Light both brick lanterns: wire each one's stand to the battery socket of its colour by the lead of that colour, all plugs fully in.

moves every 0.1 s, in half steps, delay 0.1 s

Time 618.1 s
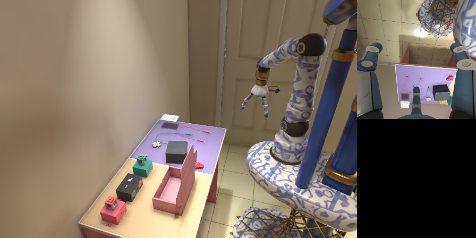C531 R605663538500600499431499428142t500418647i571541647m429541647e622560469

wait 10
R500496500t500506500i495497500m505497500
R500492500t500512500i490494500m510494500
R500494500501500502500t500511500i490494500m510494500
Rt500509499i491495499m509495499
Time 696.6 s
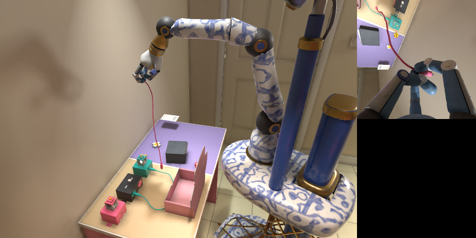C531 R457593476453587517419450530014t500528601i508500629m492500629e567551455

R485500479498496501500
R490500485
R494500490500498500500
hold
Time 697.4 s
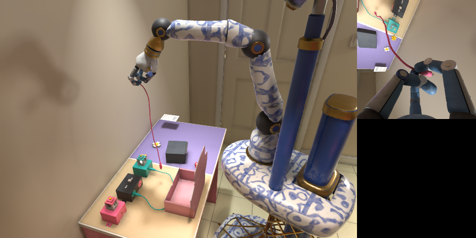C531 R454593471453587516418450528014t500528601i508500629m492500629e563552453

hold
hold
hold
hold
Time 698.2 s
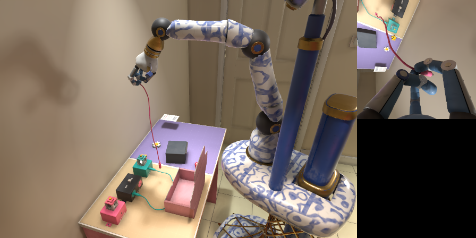C531 R454593471453587516418450528014t500529601i508500629m492500629e563552453

hold
hold
hold
hold
hold
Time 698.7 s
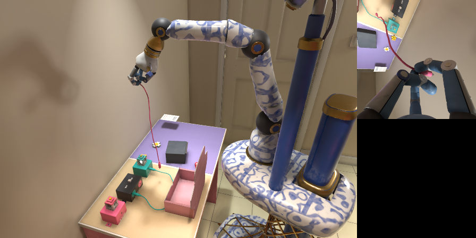C531 R454593471453587516418450528014t500528601i508500629m492500629e563552453

hold
hold
R500504500
R499510498
R498520494499500498500
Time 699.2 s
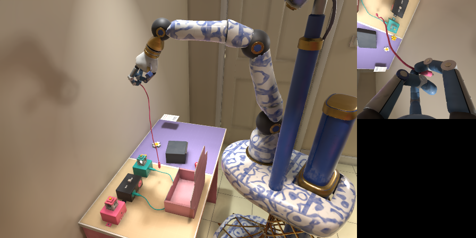C531 R454594471453587516418450528014t500529601i508500629m492500629e563552453

R495530491
R495540488499500496500
R494546487499500496500
R492554481499500496500
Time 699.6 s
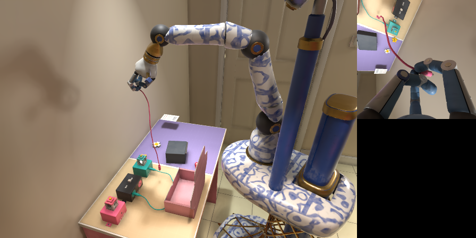C531 R453600469454588515417452528014t500528601i508500629m492500629e562552453

R489560475498500494500
R487560469498502494500
R485558460498502494500
R483556452498502494500
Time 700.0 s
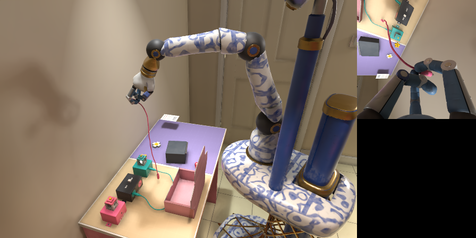C531 R451613464458590515415456530014t500529601i508500629m492500629e558554451

R479556447498502494500
R477556441498502494500
R476554437496504495500
R477556433496504495500
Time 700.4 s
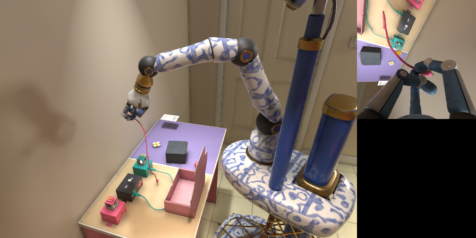C531 R446625452463592514414460532014t500528601i508500629m492500629e551558447

R478558437498504494500
R480562439499504496500
R481568437497504497500
R482568439496504495500
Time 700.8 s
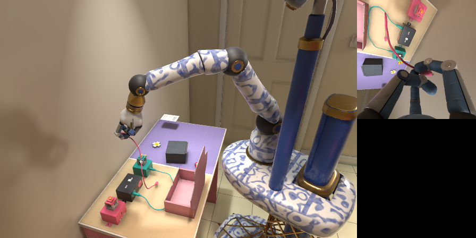C531 R442639438467593514413464535014t500528601i508500629m492500629e542564441

R484572443496504495500
R484576443497504497500
R485576442497504497500
R489574447497504497500
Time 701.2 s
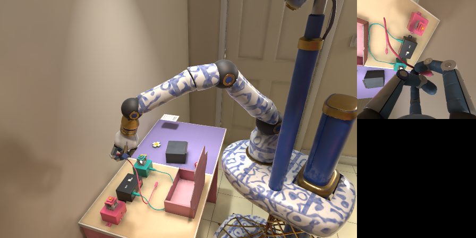C531 R438657424471595513414469539014t500529601i508500629m492500629e531575432

R493576451497504497500
R501572457497502497500
R511570467
R522568479499496498500
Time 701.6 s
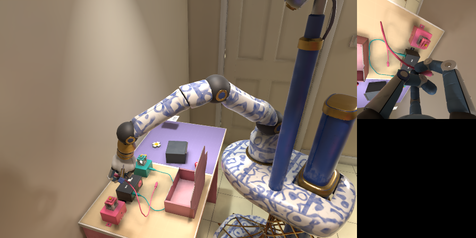C531 R437671414474596513414471542014t500528601i508500629m492500629e526582428

R531564487
R536558496497496500500
R538550502498494501500
R534540503500494500500
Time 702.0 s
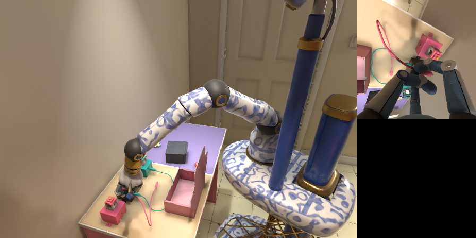C531 R443686411475596511413472540014t500529601i508500629m492500629e526584425

R527530504
R518520503499498498500
R511512501500498500500
R506506500500498500500
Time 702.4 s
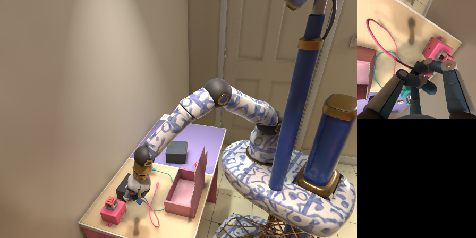C531 R449693412474596510411472537014t500528601i508500629m492500629e527583424

hold
hold
hold
hold
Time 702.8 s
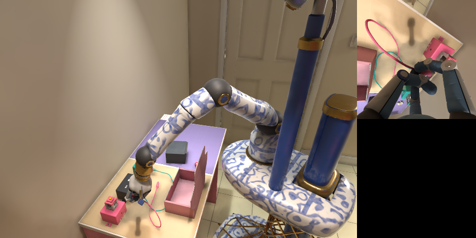C531 R450694412474596510411472536014t500529601i508500629m492500629e527583424

R499508498
R497518497499500498500
R495532491499500496500
R494546487499498496500
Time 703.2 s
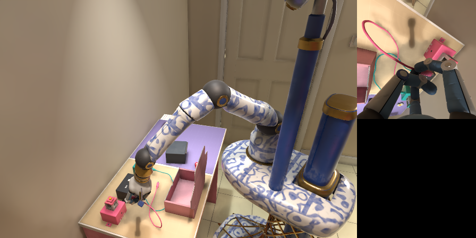C531 R449696411475596510411473537014t500529601i508500629m492500629e526584424

R491560484498498494500
R490566482498498494500
R487562488497498497500
R484552493497498497500
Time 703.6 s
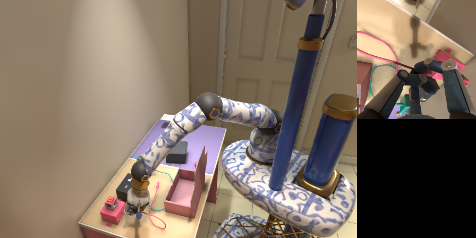C531 R447710407480598508409478536014t500528601i508500629m492500629e520595422

R483540499
R486528502
R491516502
R494508502
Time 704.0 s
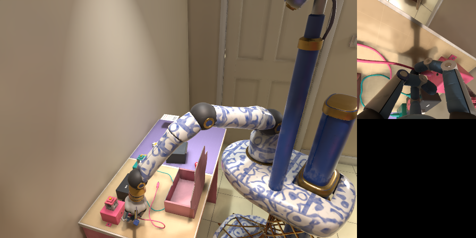C531 R444718407481598508409480535014t500529601i508500629m492500629e516604422

hold
R500500500
R500500500
hold
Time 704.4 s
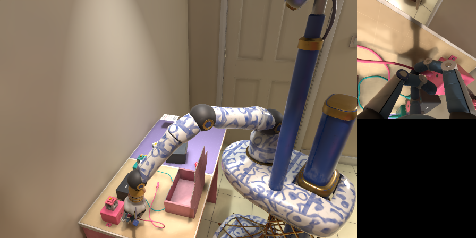C531 R443719407481598507409479535014t500528601i508500629m492500629e515605423

hold
R497500503
R491500505499498498500
R486500509
R485500510500498500500
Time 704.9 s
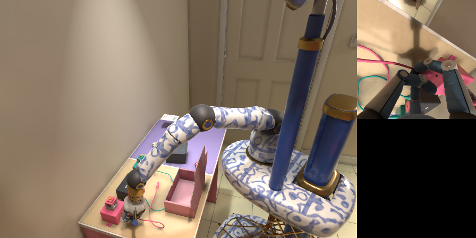C531 R442719408481598507408480535014t500529601i508500629m492500629e514607424

R486502509
R491504508
R494506508
R494506508
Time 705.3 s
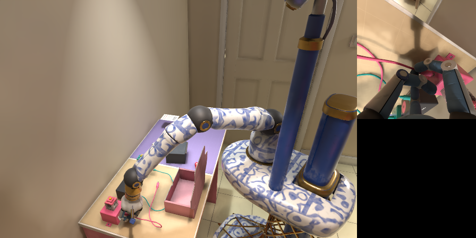C531 R440720410481598507408480534014t500529601i508500629m492500629e513608425

R495504507
R494502505
R490500503
R488496502
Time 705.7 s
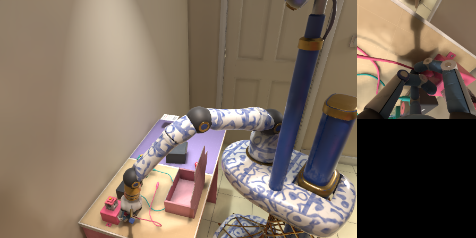C531 R439721411481598507408480534014t500528601i508499629m492499629e513610426

R488494502
R490496503
hold
R494498502
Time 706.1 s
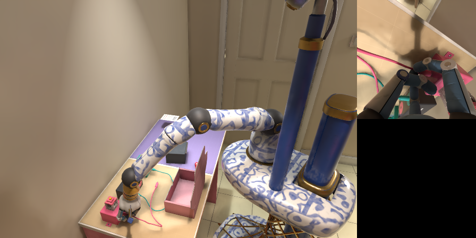C531 R437720411481598507408480534015t500529601i509497628m492498628e512611426

hold
hold
R493498504501498504500
R491500505502498509500
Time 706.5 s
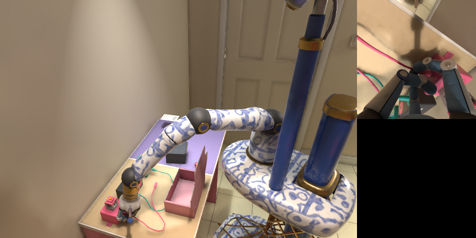C531 R437720411481598507408480534015t500528601i509497628m492497628e512611426

R488500505504498515500
R484500506507496518500
R484500506507498520500
R485500507508500522500
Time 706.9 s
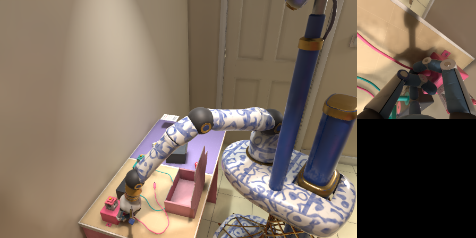C531 R436720411472596509410471531015t500529601i509496627m492497627e514609423

R482500507508500522500
R482500507507500520500
R481500508505500519500
R481500508504500515500
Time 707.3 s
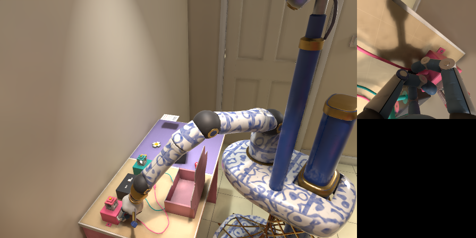C531 R434720412458590514415456529017t500529601i508493625m492494625e519608414

Rt500500501
Rt500499500
hold
hold
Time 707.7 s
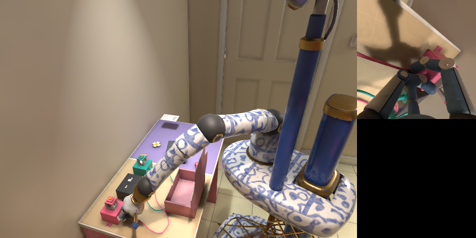C531 R434720412453587516418450528018t500528601i508492624m492492624e521609410

R493500504499500498500
R500500500499500496500t500501500
R509500498499500496500
R515500496498500494500
R513500494
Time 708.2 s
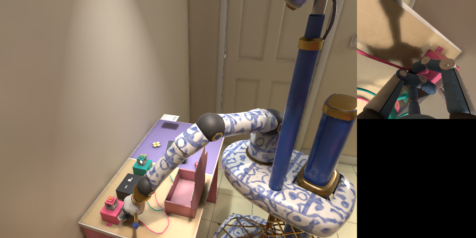C531 R435720412455588515417452529015t500528601i508495626m492496626e521608411

R510500497499500496500
hold
hold
hold
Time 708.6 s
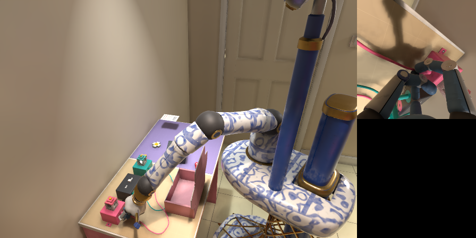C531 R437721411457589515416455529014t500528601i508500629m492501629e521607412

Ri511506504m488506504
Ri514511510m485511510
Ri514512509m486512509
Rt500500501i507507507m493507507
Ri498500504m502500504
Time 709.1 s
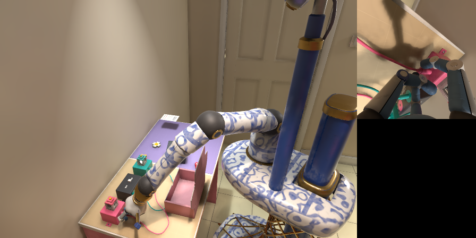C531 R437720411457589515416455529032t500529601i519509637m480510637e521606411

Ri493497503m506496503
Rt500500501i494497503m506496503
Ri497499503m503498503
Ri501500504m500501504
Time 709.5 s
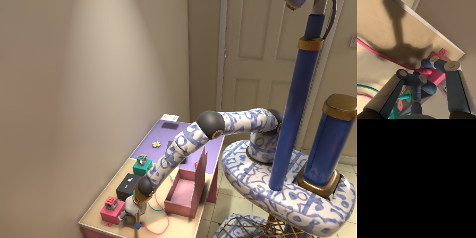C531 R437720411457589515416455529029t500529602i517509642m483509642e521606411

Ri502501504m498502504
hold
hold
R504490499t500489511i513508499m487507499
R509480498t500463526i513508490m488507490
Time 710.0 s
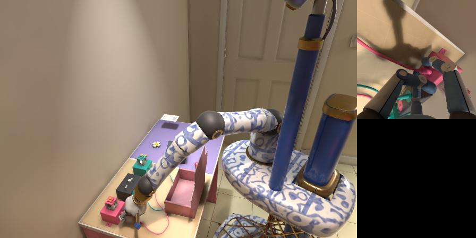C531 R437720411457589515416455529031t500529603i518510646m482511647e521606411

R516466500500502500500t500452528i508505486m493504486
R523452502500504500500i501501489
R533442511499512498500t500481506i495497494m505497494
R542438525498522494500t500492501i492495498m508495498
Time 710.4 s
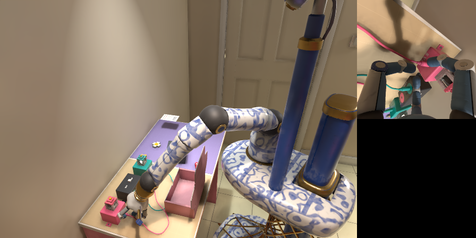C531 R441713411457589515416455530036t500485631i527516634m473515634e524599411

R547444544496534493500i495497499m505497499
R550452560496542493500t500499500i496497500m505497500
R551464572495548491500t500503499i500500499m501500499
R550476584495550491500t500506498i496498497m504498497
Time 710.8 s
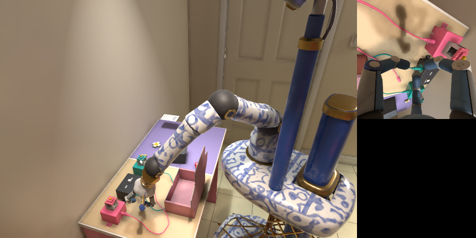C531 R451701420465591522424459550031t500477632i521512632m479512632e531587413

R548486591495550491500t500500499i498499499m502499499
R546492595495548494500t500502498i493496497m507496497
R542498596496546495500t500498502i501500502m499500502
R538500588496542495500t500501500i499499500m501499500
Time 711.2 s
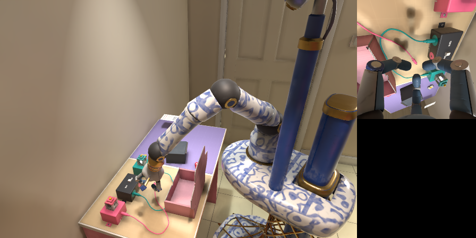C531 R462698439479594528445465576024t500480631i518510630m483510631e533581419

R532502575496536495500t500498502i502501503m497502503
R526502562497528497500
R518500543499518498500i501501501m498501501
R511500525499512498500
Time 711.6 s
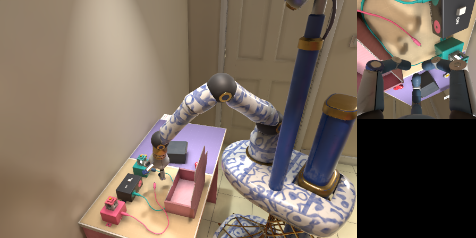C531 R469698456489595529467469589025t500479632i518510632m483510632e531579425

R505500512
R501500504500502500500
hold
hold
